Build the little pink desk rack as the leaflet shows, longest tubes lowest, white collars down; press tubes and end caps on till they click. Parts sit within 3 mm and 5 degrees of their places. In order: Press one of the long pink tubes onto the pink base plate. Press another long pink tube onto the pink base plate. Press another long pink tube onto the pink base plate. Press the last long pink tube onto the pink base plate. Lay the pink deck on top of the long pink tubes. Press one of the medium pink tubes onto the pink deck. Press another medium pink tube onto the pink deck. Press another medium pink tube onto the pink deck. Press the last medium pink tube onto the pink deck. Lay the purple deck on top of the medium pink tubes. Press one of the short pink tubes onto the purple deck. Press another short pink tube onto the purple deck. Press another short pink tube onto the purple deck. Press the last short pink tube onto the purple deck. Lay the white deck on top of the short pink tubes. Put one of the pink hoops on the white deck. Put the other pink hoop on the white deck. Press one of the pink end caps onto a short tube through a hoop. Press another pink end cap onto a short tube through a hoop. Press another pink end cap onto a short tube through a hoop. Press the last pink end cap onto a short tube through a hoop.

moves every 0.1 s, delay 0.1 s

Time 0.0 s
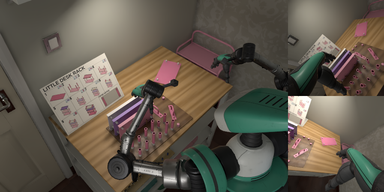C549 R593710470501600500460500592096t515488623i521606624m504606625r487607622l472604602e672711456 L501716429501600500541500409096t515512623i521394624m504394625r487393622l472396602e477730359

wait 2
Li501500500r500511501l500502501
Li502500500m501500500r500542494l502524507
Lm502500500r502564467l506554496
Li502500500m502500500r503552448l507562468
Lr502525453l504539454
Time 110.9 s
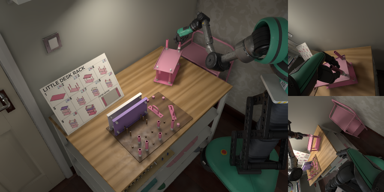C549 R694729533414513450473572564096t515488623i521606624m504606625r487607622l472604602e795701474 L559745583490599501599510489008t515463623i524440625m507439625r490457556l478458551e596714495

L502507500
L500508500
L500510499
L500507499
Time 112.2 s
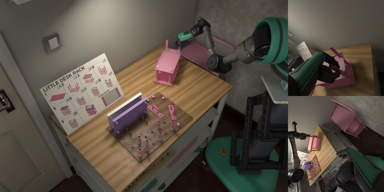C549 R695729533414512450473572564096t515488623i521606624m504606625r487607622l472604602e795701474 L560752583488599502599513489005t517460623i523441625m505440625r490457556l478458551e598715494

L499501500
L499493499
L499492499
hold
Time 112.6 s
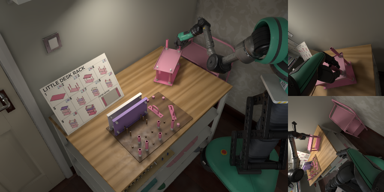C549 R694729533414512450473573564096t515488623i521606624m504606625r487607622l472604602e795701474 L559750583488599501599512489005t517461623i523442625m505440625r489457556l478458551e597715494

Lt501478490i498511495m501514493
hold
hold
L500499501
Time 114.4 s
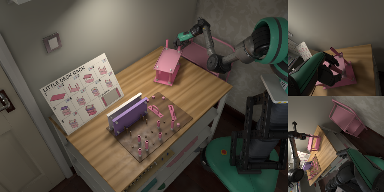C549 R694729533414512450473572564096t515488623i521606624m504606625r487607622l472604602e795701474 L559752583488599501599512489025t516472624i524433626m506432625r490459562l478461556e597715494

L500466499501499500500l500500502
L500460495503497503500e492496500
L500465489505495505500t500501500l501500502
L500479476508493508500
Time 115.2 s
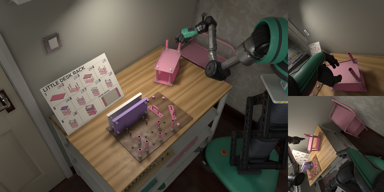C549 R694729533414512450473572564096t515488623i521606624m504606625r487607622l472604602e795701474 L558735567471595514596528507029t515475625i524432626m506431625r490460566l479461559e594720476

L494514442504490508500e497505447
L493515443503490506500e500502449
L492516443502490505500e503500451
L492516444501490504500e505497452
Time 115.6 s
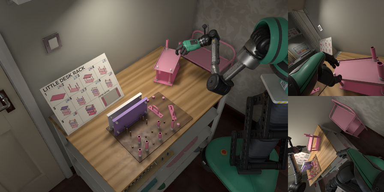C549 R694729533414512450473572564096t515488623i521606624m504606625r487607622l472604602e795701474 L555741544459590515590537522029t515475625i524432626m506431625r490460566l478461560e593721455

L492515444501490503500e507495454
L491514444501490503500e509493455
L491514444500490502500e511491457
L490514444499490500500e513489460
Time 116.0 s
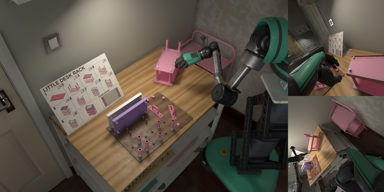C549 R694729533414512450473572564096t515488623i521606624m504606625r487607622l472604602e795701474 L552747521454588511585540534029t515475625i524432626m506431625r490460566l478461560e597718436

L490513444499489499500e514488462
L490512444500489499500e516487465
L490511445500488498500e517486467
L489511445499488496500e518486471
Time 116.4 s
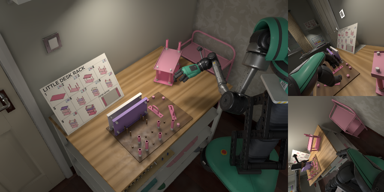C549 R694729533414512450473572564096t515488623i521606624m504606625r487607622l472604602e795701474 L548752498454589505580539546029t515475625i524432626m506431625r490460566l478461560e603713421

L489510445499487495500e518486474
L489509445500487494500e519487476
L489508445500486493500e518488480
L488507446500485492500e517490485
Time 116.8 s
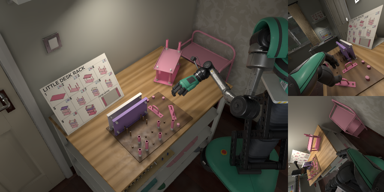C549 R694729533414512450473572564096t515488623i521606624m504606625r487607622l472604602e795701474 L544757475461592497573533560029t515475625i524432626m506431625r490460566l478461560e611707411

L488506448501483491500e514493490
L490504454502483489500e510496494
L491503461502484488500e505500499
L492502469502484488500e500504503
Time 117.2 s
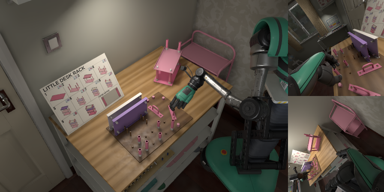C549 R694729533414513450473572564096t515488623i521606624m504606625r487607622l472604602e795701474 L540759454476597492561521576029t515475625i524432626m506431625r490460566l478461560e616705408

L493502475503484489500e496506507
L495503483503485489500
L496505490503487490500
L498508496502492494500
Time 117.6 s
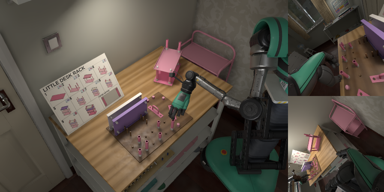C549 R694729533414513450473572564096t515488623i521606624m504606625r487607622l472604602e795701474 L538761445494600493545509589029t515475625i524432626m506431625r490460566l478461560e614708411

L500508499
L500506500
L500503500
L500501500
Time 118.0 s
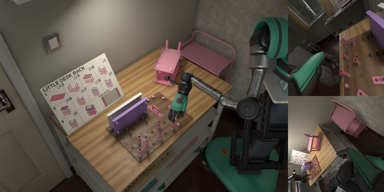C549 R694729533414512450473572564096t515488623i521606624m504606625r487607622l472604602e795701474 L538764444497600495541506591029t515475625i524432626m506431625r490460566l478461560e613709412

hold
hold
L500500500
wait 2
L500508498t500497500i500502500m500501500
L500517497t500493498i499504499m500503499r500500499l501500499
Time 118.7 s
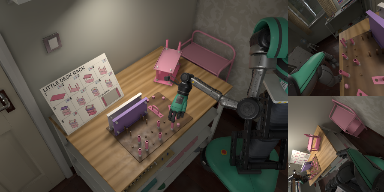C549 R694729533414512450473572564096t515488623i521606624m504606625r487607622l472604602e795701474 L538764444497600494541506591029t515475625i524432626m506431625r490460566l478461560e614710413

L500523498t500498500i500501500m500501500r501500500l501500500
L500525499t500494498i499503499m500503499r500500499l501500499
L500525500t500502501i500500501m500501501r500500501l500500501e499504505
L500524500t500498500i500502500m500502500r499500500l500501500e498503504
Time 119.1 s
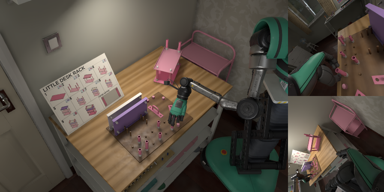C549 R694729533414513450473572564096t515488623i521606624m504606625r487607622l472604602e795701474 L538774443497600494541506591021t515470623i523435625m506434625r490460565l479461559e614711415

L500515500t500494499i500504499m500503499r500499498l500500498
Lt500502500i500499500m501500500r501500500l501500500
Li500498500m500499500r500500501l500500501
Lt500501501i500500501m500501501
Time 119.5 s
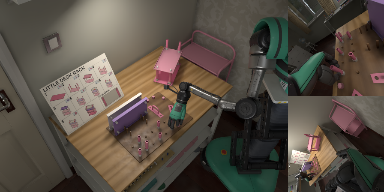C549 R694729533414513450473572564096t515488623i521606624m504606625r487607622l472604602e795701474 L538779444497600494541506591018t515468623i523436625m507435625r490460565l479461558e614712415

Li500504500m500504500
Lt500496500
Lt500496500i500505500m500505500
Lt500496500i500505500m500505500
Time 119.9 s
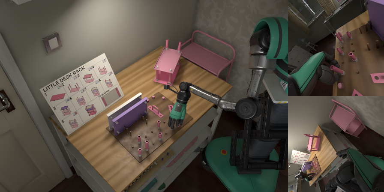C549 R694729533414513450473572564096t515488623i521606624m504606625r487607622l472604602e795701474 L538779444497600494541506591014t515468624i523439625m507438625r490460566l478461560e614712415

L500500500i500505500m500505500
Lt500501500i500501500m500505500
Lt500497499i500502499m500501499
Lt501491497i499504498m499502498r500500498l501500498
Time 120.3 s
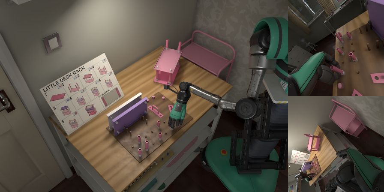C549 R694729533414512450473572564096t515488623i521606624m504606625r487607622l472604602e795701474 L538779443497600494541506591011t515468625i524441626m507443626r490460566l478461560e614712415

Lt501485496i499506498m499503498r500500497
L499498502t501489497i499505499l501499497
L498487509i499506498r500500497l501499497
L496476519500502500500r500500497
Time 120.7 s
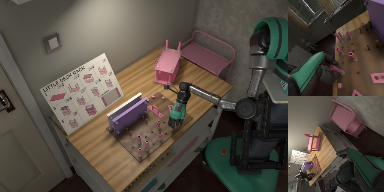C549 R694729533414513450473572564096t515488623i521606624m504606625r487607622l472604602e795701474 L538778444497600494541506591008t515464624i524441626m506443625r490460564l479461557e613712416

L493475532501508501500i499507497m500504498l500500498
L491480542501514503500t501490497m500504498r500500497l500500498e483500506
L490483549501517503500t501489497i498508498m500505498l500500498e479500508
L490484551501517502500t501489496r500499497l500499498e477501512
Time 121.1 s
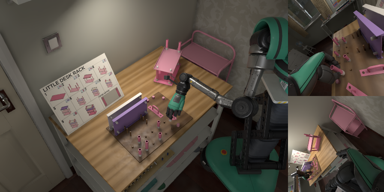C549 R694729533414512450473572564096t515488623i521606624m504606625r487607622l472604602e795701474 L535769458494600496553507585007t515465624i524442625m506443625r490460560l479460554e607712418

L490483553501516502500r500499497l500499498e476502517
L490483553501514502500t502488496l500499498e475502521
L490482553501513501500i499508497r500499498e474502524
L490482553501513500500e474501526
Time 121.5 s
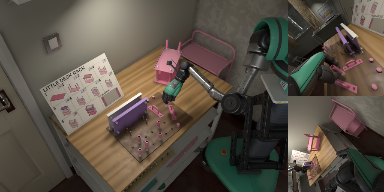C549 R694729533414513450473572564096t515488623i521606624m504606625r487607622l472604602e795701474 L530762480490600498569508572007t515465624i524442626m506443625r490459557l478459552e596713426

L490481553501513500500t502487496r500499499l500499499e474500529
L491481552500512500500i498508497r500499499e474499531
L491481552500512499500r500498499e474497533
L491481553499513499500e475495535
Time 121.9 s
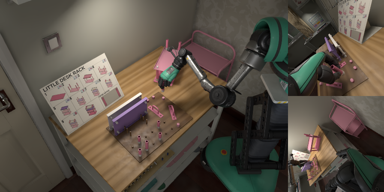C549 R694729533414512450473572564096t515488623i521606624m504606625r487607622l472604602e795701474 L526754501491600500581508558007t515465624i524442626m506444625r490458556l478458551e585713439

L492479553499513499500e477492536
L493479553499513498500e478490537
L493479553498514498500
L494480552498515498500
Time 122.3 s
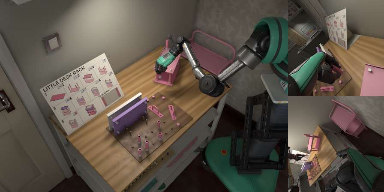C549 R694729533414513450473572564096t515488623i521606624m504606625r487607622l472604602e795701474 L523746523493600499590507542007t515465624i524442626m506444625r490457556l478458551e576709455

L495483549499511499500
L497488543
L499498527500502500500
L500507511
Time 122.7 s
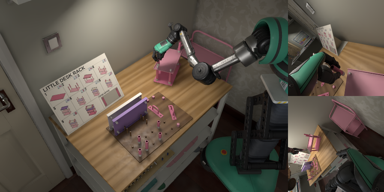C549 R694729533414513450473572564096t515488623i521606624m504606625r487607622l472604602e795701474 L521740542494600498595506531007t515465624i524442626m506444625r490457556l478458551e573705469

L500509501
L500505499
L500502499
hold
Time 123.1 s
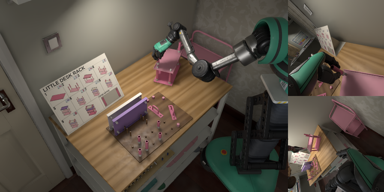C549 R694729533414513450473572564096t515488623i521606624m504606625r487607622l472604602e795701474 L521743543494600498595506530007t515465624i524442626m506444625r490457556l478458551e573706469

hold
L500500500
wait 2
L499504499503500501500
L499509498505500502500
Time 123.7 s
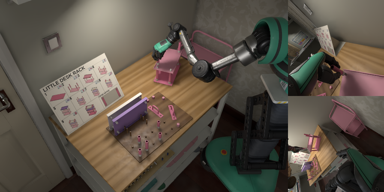C549 R694729533414513450473572564096t515488623i521606624m504606625r487607622l472604602e795701474 L521743543494600498595506530007t515465624i524442626m506444625r490457556l478458551e574706469

L500509497
L500507499502500501500i498509496
L500507500e500499498
L500510500
